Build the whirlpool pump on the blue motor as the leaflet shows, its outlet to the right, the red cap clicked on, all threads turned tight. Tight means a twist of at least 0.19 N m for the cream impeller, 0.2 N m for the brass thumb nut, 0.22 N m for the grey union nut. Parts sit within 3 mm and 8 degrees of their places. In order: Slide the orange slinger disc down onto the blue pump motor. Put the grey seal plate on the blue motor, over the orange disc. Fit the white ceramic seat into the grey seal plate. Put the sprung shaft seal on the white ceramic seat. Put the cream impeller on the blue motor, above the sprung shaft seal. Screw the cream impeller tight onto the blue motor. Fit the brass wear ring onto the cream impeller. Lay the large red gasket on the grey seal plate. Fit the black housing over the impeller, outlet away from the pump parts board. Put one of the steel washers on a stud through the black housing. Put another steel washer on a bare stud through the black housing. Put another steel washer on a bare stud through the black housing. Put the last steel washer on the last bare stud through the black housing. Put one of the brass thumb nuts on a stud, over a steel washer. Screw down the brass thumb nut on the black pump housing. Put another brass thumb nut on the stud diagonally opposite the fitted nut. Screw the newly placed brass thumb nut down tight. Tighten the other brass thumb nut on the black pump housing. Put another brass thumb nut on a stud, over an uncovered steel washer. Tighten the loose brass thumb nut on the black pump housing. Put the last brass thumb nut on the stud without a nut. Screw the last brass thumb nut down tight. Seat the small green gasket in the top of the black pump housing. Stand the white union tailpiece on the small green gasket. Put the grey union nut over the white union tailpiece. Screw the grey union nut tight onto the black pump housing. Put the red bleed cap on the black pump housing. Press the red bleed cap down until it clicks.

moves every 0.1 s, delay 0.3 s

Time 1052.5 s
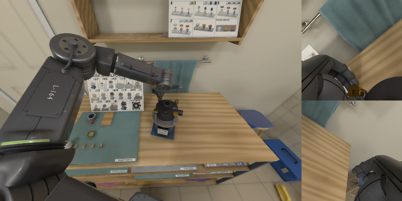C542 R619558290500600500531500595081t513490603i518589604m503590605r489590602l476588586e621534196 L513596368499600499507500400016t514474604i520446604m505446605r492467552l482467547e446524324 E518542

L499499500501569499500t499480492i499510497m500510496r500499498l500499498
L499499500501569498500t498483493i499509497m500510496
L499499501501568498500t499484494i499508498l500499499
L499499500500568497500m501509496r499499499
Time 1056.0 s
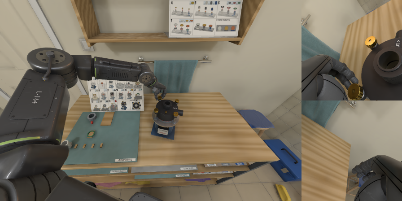C542 R619558290500600500531500595081t513490603i518589604m503590605r489590602l476588586e621534195 L513596368498600499423498436025t512480604i520442605m505442605r492466554l482466549e430531324 E518542

L499498500503435500500e555489501
L499498500502452501500
hold
hold
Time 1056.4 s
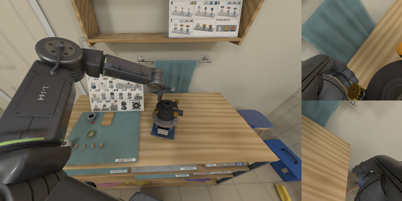C542 R619558290500600500531500595081t513490603i518589604m503590605r489590602l476588586e621534195 L513597368500600498484498401025t512480604i520442605m505442605r492466555l482467550e441526324 E518542

hold
hold
hold
Lt501497500i500502500m499503500
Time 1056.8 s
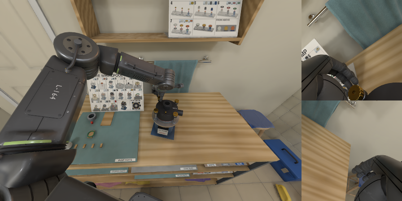C542 R619558290500600500531500595081t513490603i518589604m503590605r489590602l476588586e621534195 L513596368500600500524500403025t512480604i520442605m506442605r492466555l482467550e451524324 E518542

L499499499t501495500i500504500m499505500
hold
Lt500501500i500504500m500503500
Lt501486496i499505499m500507497r500500499l500500499
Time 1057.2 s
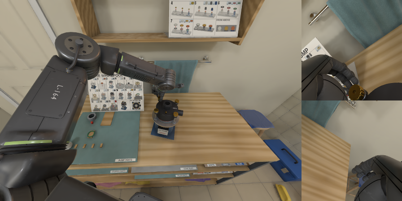C542 R619558290500600500531500595081t513490603i518589604m503590605r489590602l476588586e621534195 L513596368499600500525500403025t512479604i520442605m506442605r492466555l482467550e451524324 E518542

Lt503472489i498511496m500513494r500500497l500500498
L499499499500501500500t504464483i498515494m499517491
L498499499500511500500t504467484m499516492l501500498
L498499499500524500500m499517492r500500498l501499498
L498499500500541499500t503470486m500516492r500500498e467501498
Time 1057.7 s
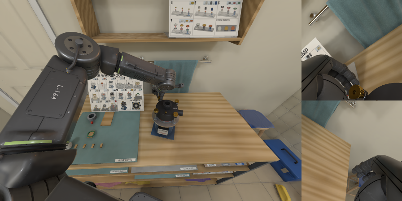C542 R619558290500600500531500595081t513490603i518589604m503590605r489590602l476588586e621534195 L513596368499600500525500403017t513476604i519446605m505446605r492466554l482467549e451524324 E518542

L498499500500554499500t501473489i498512496m501515494r500500498l500500498
L499499499500562499500t500476491i498511497m501513495r500500498l500500498e452515499
L498499499500566500500t499479492i499509497m501510495r500500498
L498500499500568499500t498483494i499507498m499509496r500500498l500500498
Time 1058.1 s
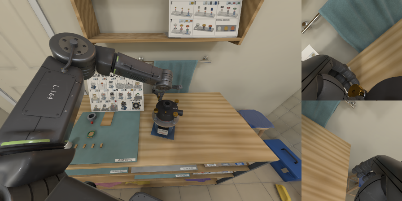C542 R619558290500600500531500595081t513490603i518589604m503590605r489590602l476588586e621534196 L513596368499600500506500400015t515474604i520447605m504447605r492466552l483466547e447524324 E518542

L498500499500568499500t498487496i499505498m500508497r500499498l500499498
L499499500501568498500t498489497m500508498
L499499500501568498500t499486495i499508498m500511496
L499499500500569497500t500481493i499509497m500512495r499499499l500499499
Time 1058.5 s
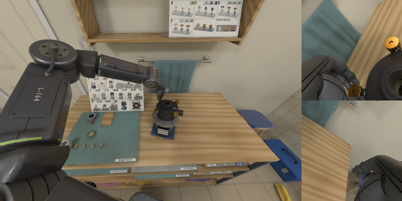C542 R619558290500600500531500595081t513490603i518589604m503590605r489590602l476588586e621534195 L513596368498600499443498418016t514474604i520446605m505445605r492467549l482467545e433528323 E518542

L499499500500569497500t501479492i499509497m500512494
L499500499499570497500t500479492e538533513
L499499499499566497500t500478492i498509497m499513495r500499499
L499499498499550497500t500477491i498511497
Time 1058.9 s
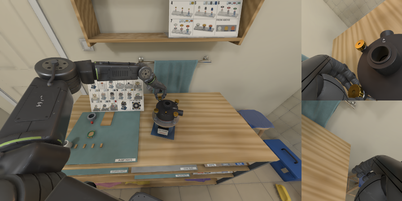C542 R619558290500600500531500595081t513490603i518589604m503590605r489590602l476588586e621534195 L513596368497600500403497475017t513475604i520446605m505446605r492466548l482465543e429541326 E518542

Lt500476490m499514494
Lr500499500
Lt500478491m500513494
Lt499480492i498509497m499512495
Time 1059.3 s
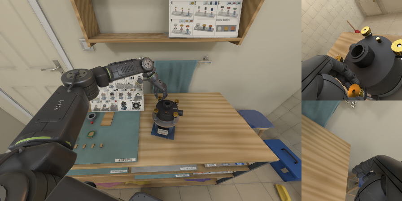C542 R619558290500600500531500595081t513490603i518589604m503590605r489590602l476588586e621534195 L513596368499600501409499541016t514475604i520446605m505446605r491465547l482465542e440549329 E518542

Lt500481494i498507498m499511496
Lt500486496i499505498m499508497
Lt500495499i500502499m501503499
Lt501500500i501500500m501500500
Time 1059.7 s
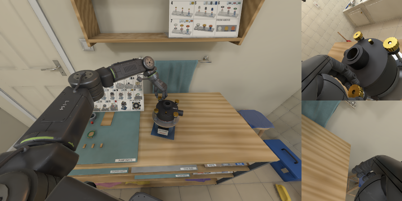C542 R619558290500600500531500595081t513490603i518589604m503590605r489590602l476588586e621534195 L513596368501600500414500551016t513475604i520447605m506446605r492464547l482465542e443550329 E518542

Lt500501500i500499500m501499500
Lt500501500i500498500m500498500
Lt500502500i500497500m500497500
Lt500502499
hold
L499499499500498500500t500501500r500501502l500501502
L499499499500487500500i499499500r500502503e490494499
L499499499500472501500r500502506l501502505
L498500499500456501500r500500504l500500503
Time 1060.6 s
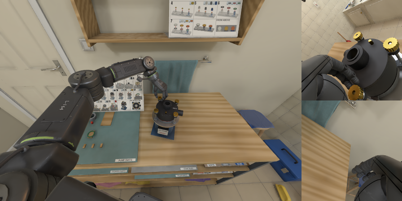C542 R619558290500600500531500595081t513490603i518589604m503590605r489590602l476588586e621534195 L513596368501600500414500552024t513479604i521443605m506442606r492464547l482465542e443550329 E518542

L498500499500445500500r500500503l500501502e462478490
L498499499500438499500r500500502l500500501
L499498499501435498500l500500501
L500498498501434498500r500500502l500500501
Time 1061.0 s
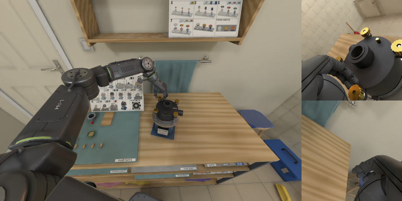C542 R619558290500600500531500595081t513490603i518589604m503590605r489590602l476588586e621534195 L513596368499600501405499531025t513480604i520442605m506442606r492466552l482467546e437548328 E518542

L500498497501434498500l500500501e505454489
Re499497500 L500498498501434498500l500500501
L500498499501433498500r500501501l501500501
L500498500502433498500e538474499
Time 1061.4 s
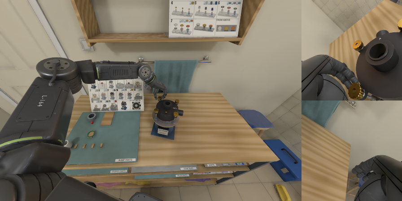C542 R619557290500600500531500595081t513490603i518589604m503590605r489590602l476588586e621534195 L513597368497600500406498465026t513480604i520442605m506442606r492466554l482467548e429537325 E518542

L500498501503432499500l501500501
L499498501503432500500e553486501
L499498501502436501500
L499498500502452501500
